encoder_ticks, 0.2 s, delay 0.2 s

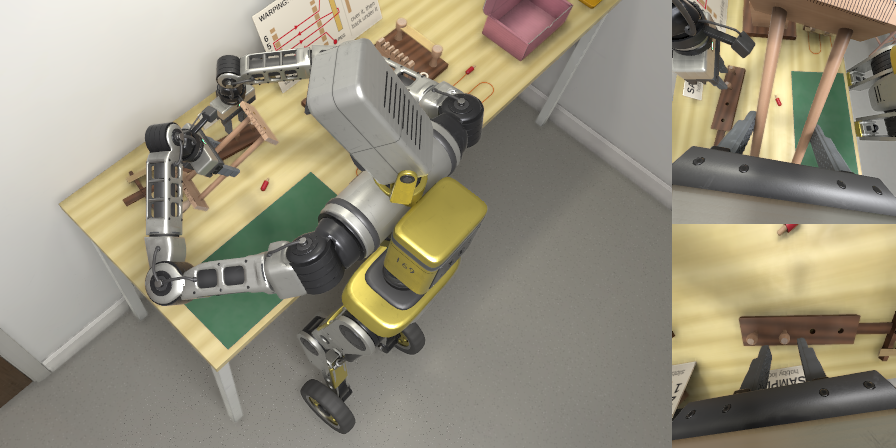R joints 77 4 -92 48 -98 79 -135, 557 -39 82, 0 0 -100, 0 100 0, 37. L joints 57 40 -46 100 -83 93 -52, 424 110 227, -15 -56 -82, -97 26 0, 72. Torso joints 459. Base. Camera -266 623 1557, 26 -38 -89, -74 -67 6
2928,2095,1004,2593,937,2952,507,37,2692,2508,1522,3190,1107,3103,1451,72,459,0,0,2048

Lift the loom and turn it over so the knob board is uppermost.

2891,2070,992,2536,926,2913,481,37,2692,2508,1522,3190,1107,3104,1452,64,459,0,0,2048
